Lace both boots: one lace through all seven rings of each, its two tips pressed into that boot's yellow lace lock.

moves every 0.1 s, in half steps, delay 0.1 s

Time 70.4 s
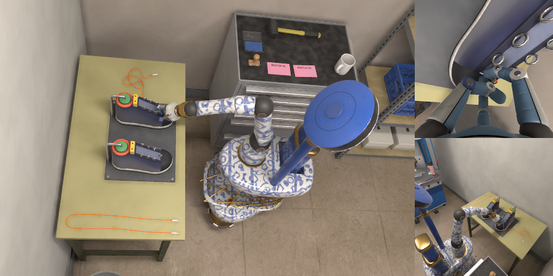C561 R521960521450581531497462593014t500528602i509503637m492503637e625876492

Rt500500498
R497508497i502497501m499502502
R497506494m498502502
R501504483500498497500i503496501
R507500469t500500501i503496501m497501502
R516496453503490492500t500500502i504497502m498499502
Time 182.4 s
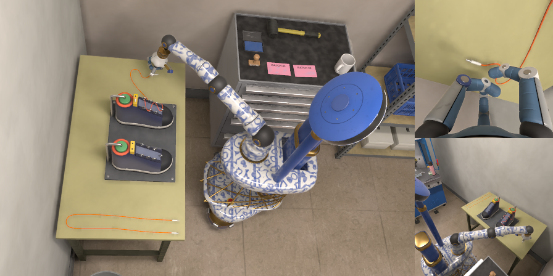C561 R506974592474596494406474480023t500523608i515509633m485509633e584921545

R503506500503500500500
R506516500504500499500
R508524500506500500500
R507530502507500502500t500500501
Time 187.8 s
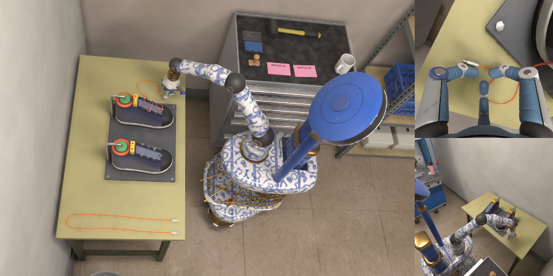C561 R527977562492600498403492477020t500482633i515509633m485509632e597884525

hold
hold
Rt500509507
Rt500514501
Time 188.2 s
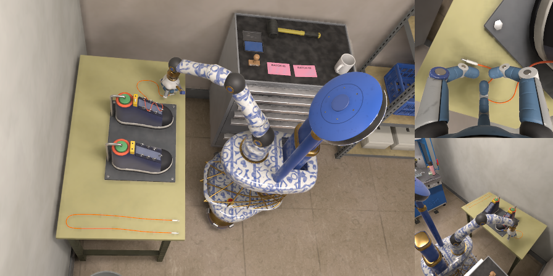C561 R527976562492600498403492478019t500482633i515509633m485509632e597884525

Rt500520491
Rt500522486
Rt500521484
Rt500518483
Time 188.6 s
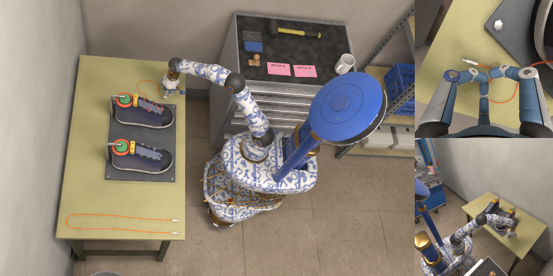C561 R527976562492600498403491478009t500503628i515509633m485509632e597884525

Rt500516481
Rt500513483
hold
hold
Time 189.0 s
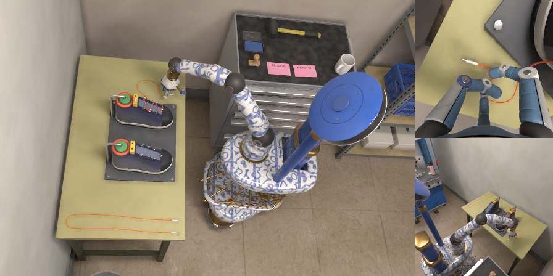C561 R527976562492600498403491478024t500524606i515509633m485509632e597884525

R507504502500496500500
R514510503500492500500
R520516507500488500500t500500501
R524522505500486500500
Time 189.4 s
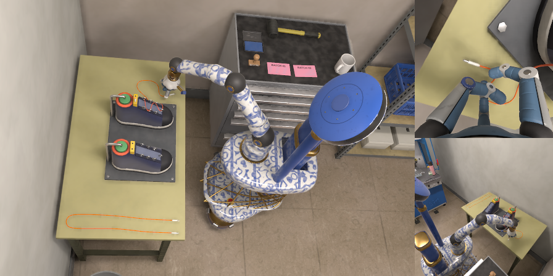C561 R528977563492600498404491475026t500528601i515509633m485509632e598884525

R520524504500490500500
R511522503500494500500
R504518502
R503510500t500500498
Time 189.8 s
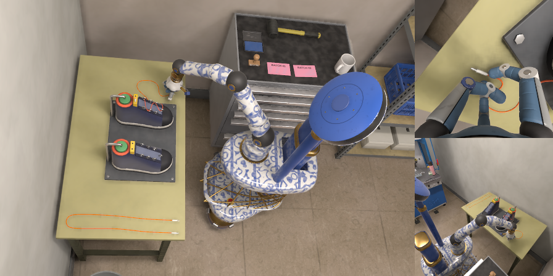C561 R532982564492600497406491467026t500528602i515509633m485509632e599884527

R501504501
hold
R500500500
hold
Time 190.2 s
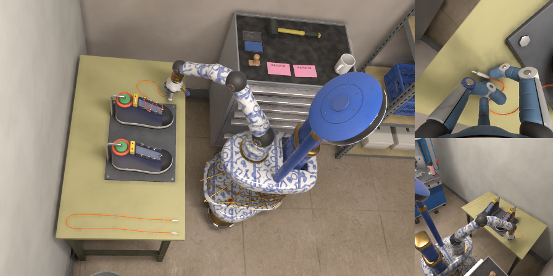C561 R532984564492600497406491467026t500528600i515509633m485509632e599884527

Rt500500501i492495502m508495502
Rt500500502i492495500m508495501
Ri491494499m509495499
Ri490493496m511494496
Ri489494495m511494494
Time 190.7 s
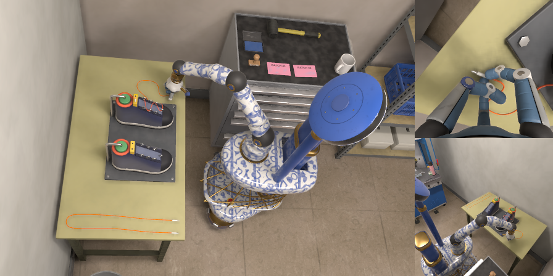C561 R532984564492600497406491467016t500528602i509505634m491505634e599884527

Rt500500498i489495494
Ri489497494m511497494
Ri489499494m511499494
hold
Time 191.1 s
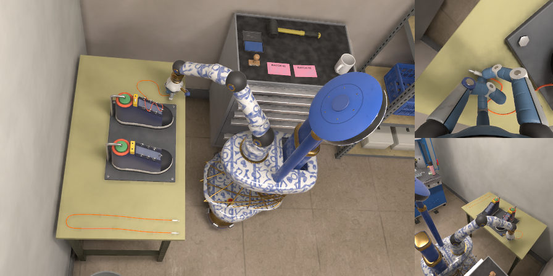C561 R532984564492600497406491467013t500528601i508501634m492501634e599884527

hold
R500492500
R497478497500504500500
R489452491499518501500
R479428484499534501500
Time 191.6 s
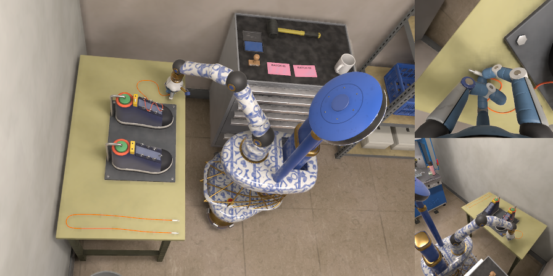C561 R532982564492600497406491468013t500528600i508501634m492501634e599883527

R470410473498550504500
R462400467497564506500
R459400461494570505500
R460406453494572505500
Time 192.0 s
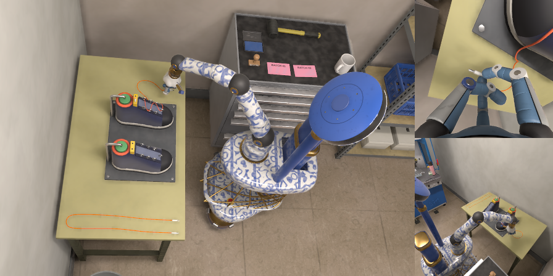C561 R526963558488599499401488504013t500528600i508501634m492501634e601879519

R464420438495574507500
R471438421494574508500
R474452407491574508500
R477462401490572509500
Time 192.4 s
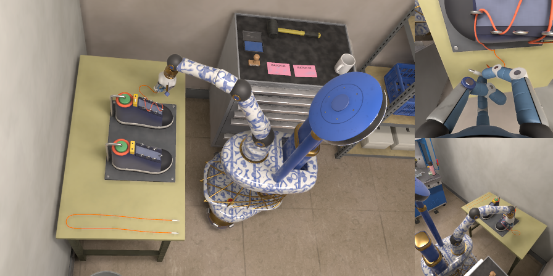C561 R518945545483599503419484556013t500528600i508501634m492501634e601875509

R481470406492570512500
R485480419497568514500
R495498450505562517500
R504518480515556522500
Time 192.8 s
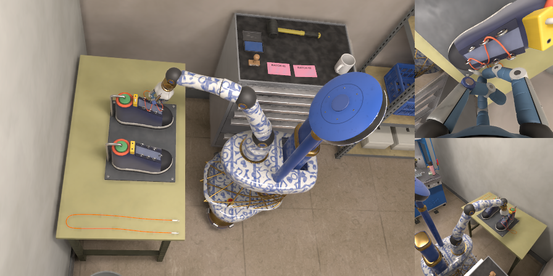C561 R514938525477597508460483590013t500528601i508501634m492501634e605870497

R510530505519548526500
R514534515522540526500
R511528515516530521500
R505518509511518515500
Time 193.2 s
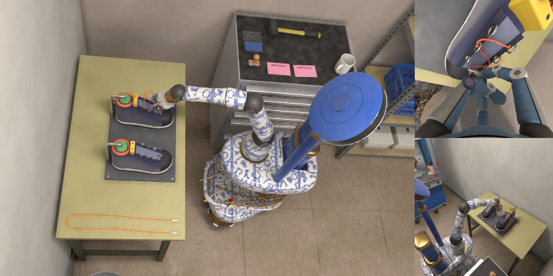C561 R515944525467589530500468595013t500528600i508501634m492501634e612867489

R503510506507508507500
hold
R501500501
hold
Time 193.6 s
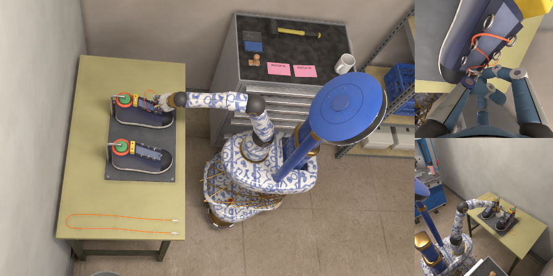C561 R516946526464585538510464593013t500528600i508501634m492501634e613867487

hold
hold
R499504501500502500500
R497508500500504500500
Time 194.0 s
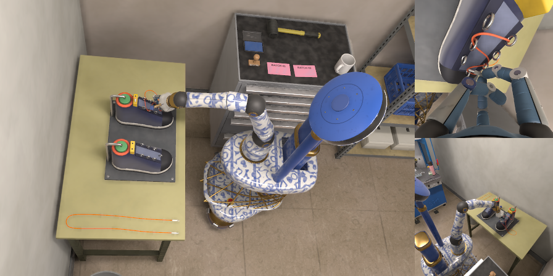C561 R516946526464585538510463593013t500528600i508501634m492501634e613866487

R493512498501506501500
R492516497503508503500
R493516493500506500500
R493514490496504498500
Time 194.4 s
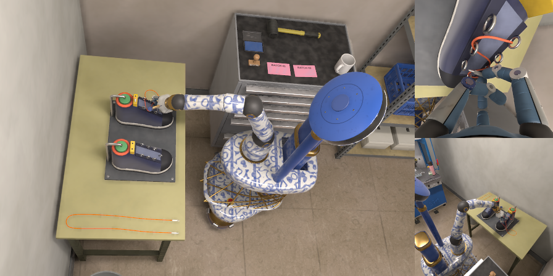C561 R514950526465585540515463592013t500528600i508501634m492501634e611868486

R495512488492502500500
R498510486487500498500
R499508484486498497500
R498508486485498495500
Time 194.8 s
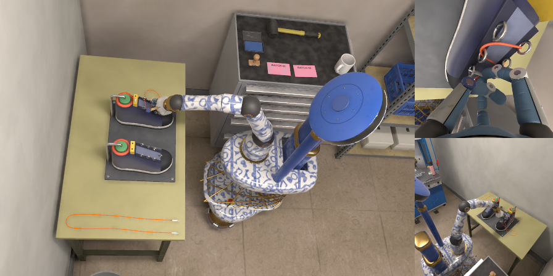C561 R513952523467588534515469594013t500528601i508501634m492501634e609869486

R499508487486498497500
R498506489486498497500
R500504492490500498500
R499502493493500498500
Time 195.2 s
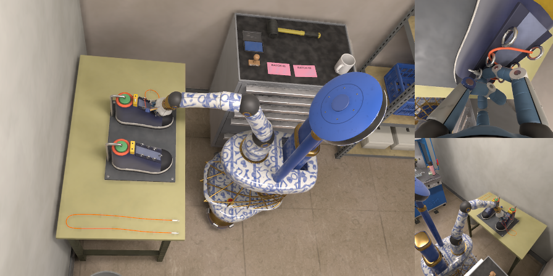C561 R513954520469592525513478597013t500528600i508501634m492501634e607869489

hold
hold
hold
hold
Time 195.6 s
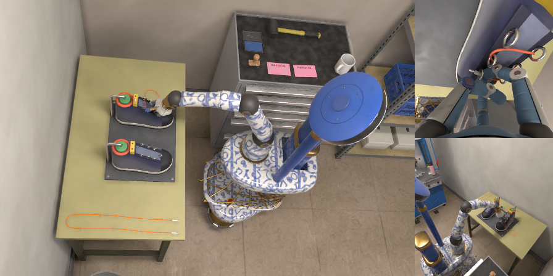C561 R513954519469592523513480597013t500528600i508501635m492502635e607869489

Rt500499500i493499496m507499496
Rt500499501
Rt500498501
hold
hold
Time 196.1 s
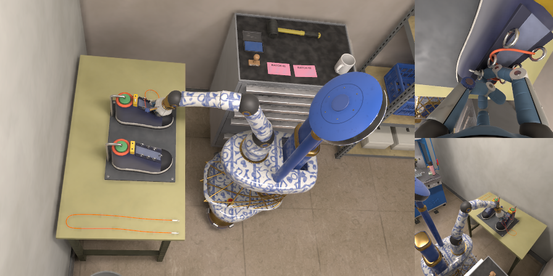C561 R513954519469592523513480597013t500527601i508502635m492502635e607869489

Rt500500499i502501500m498501500
Rt500501498
Ri503502502m497502502
Rt500501498i504502502m496502502
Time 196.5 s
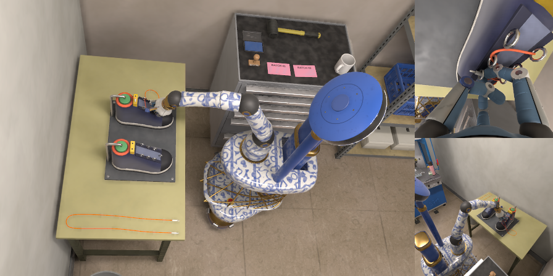C561 R513954519469592523513480597015t500527600i509503635m490503635e607869489

Rt500501499i503502502m497502502
Rt500500499i503503502m497503502
Rt500499500i503503502m497503502
Rt500499501i503504502m497503502
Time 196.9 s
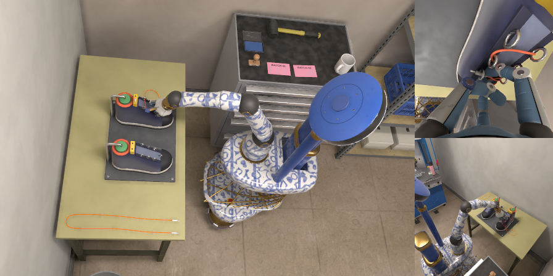C561 R513954519469592523513480597021t500527599i513505637m487506637e607869489

Rt500499500i502504502m497503502
Ri502505502m497503502
Rt500500499i503504502m496502502
Rt500500499m496502502
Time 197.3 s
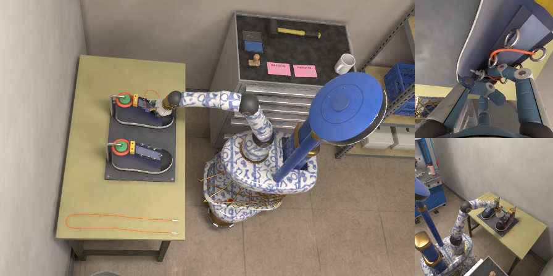C561 R513954519469592523513480597025t500526599i514509639m483509640e607869489

Ri505501502m496502502
Rt500491515i491492493m513493492
R503496500t500465532i494494492m509496492
R506490500t500459531i499498492m503499492
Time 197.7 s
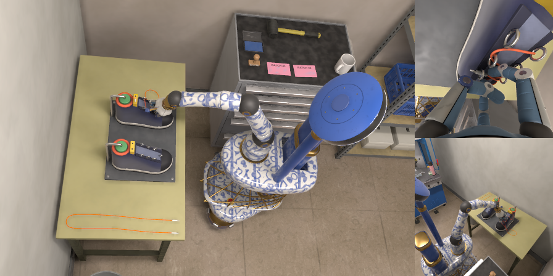C561 R513954519469592523513480597018t500522606i512507636m486508638e607869489

R511480500501496499500t500467520i505503498
R516476499504490499500t500482508
R513480499510472496500t500490504i503503501m498501500
R510482499514452492500t500497501
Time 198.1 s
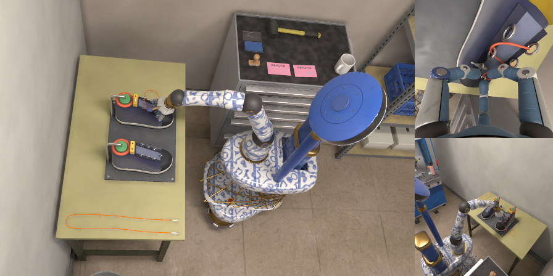C561 R516950519469592523507478597016t500484632i514508632m486508632e611868489

R506488497522432488500
R504492496528420486500
R503494494530416486500
R502496496532414487500
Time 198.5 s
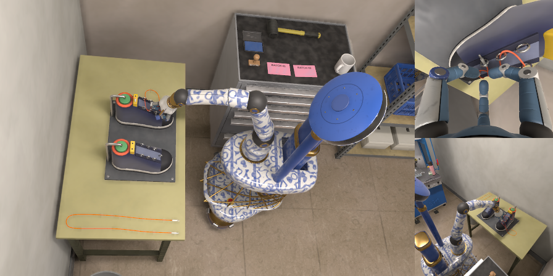C561 R517947518465591522455463581019t500482633i515509632m485508633e615866491

R502498496532414487500
R500498494533414486500
R500500494535416487500
R500502494536416489500
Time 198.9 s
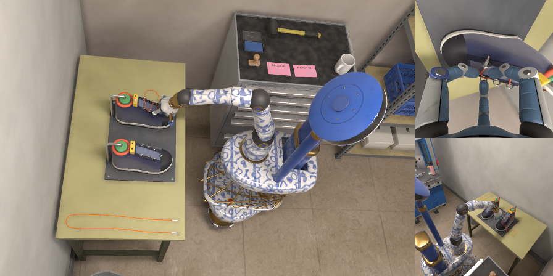C561 R517947517460589521414455526019t500482633i515509632m485508633e618865493

R500504494537416487500
R500504494539416489500
R500504494542416489500
R500502494542418489500
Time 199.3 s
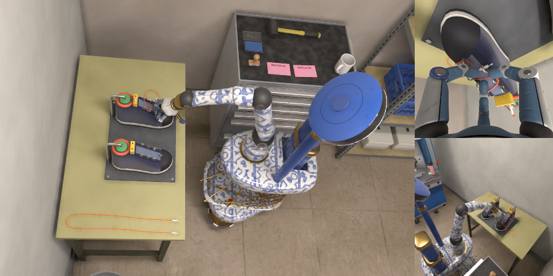C561 R517948516455587519416466458019t500482633i515509632m485508633e620864495

R500504494542418489500
R499504496543420491500
R502504496543424491500
R500502494540430490500
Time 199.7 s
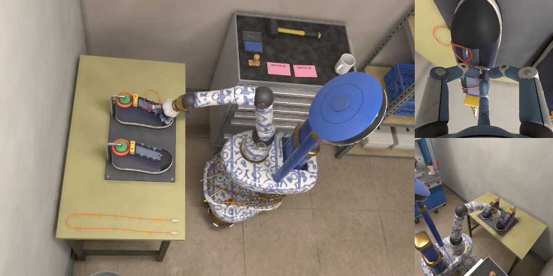C561 R517949515450585518457494410019t500482633i515509632m485508633e622863496

R500502497530446494500
R499502499519466497500
R499500499510482499500
hold
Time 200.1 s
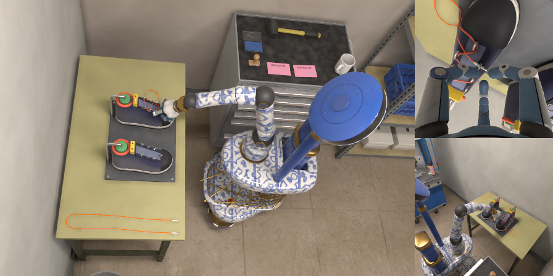C561 R516949514447583517491514401019t500482633i515509632m485508633e623863497

hold
Rt500505504
Rt500511504
Rt500517496
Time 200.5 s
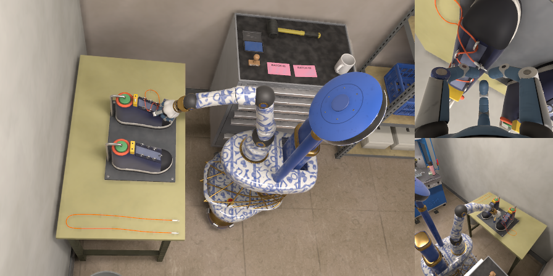C561 R516949514447583517492515401017t500484635i515509632m485508633e623863497

Rt500522487
Rt500521485
Rt500519483
Rt500517482
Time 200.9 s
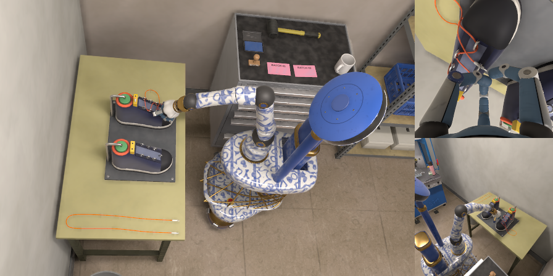C561 R516949514447583517492515401013t500509623i515509632m485508633e623863497

Rt500515481
Rt500511486
Rt500506493
hold
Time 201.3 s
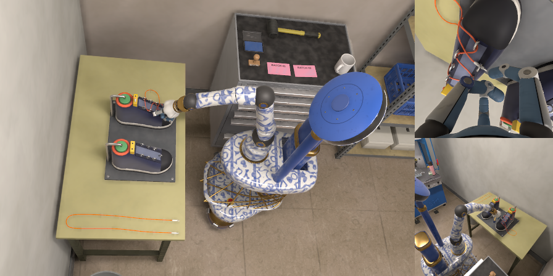C561 R516949514447583517492515401025t500527603i515509632m485508633e623863497

hold
R498504504497504500500
R495508507494510500500
R490512509492512500500
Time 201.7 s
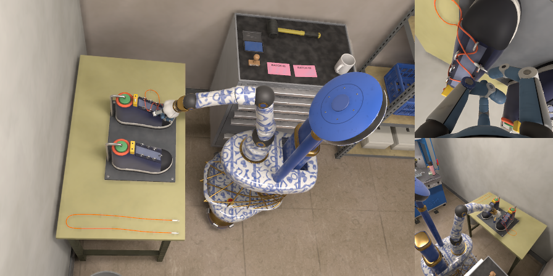C561 R516950515447583517489513401026t500528602i515509632m485508633e623863497

R488516511492512500500
R488518508494508500500t500500499
R489516502t500500498
R493510501500502500500
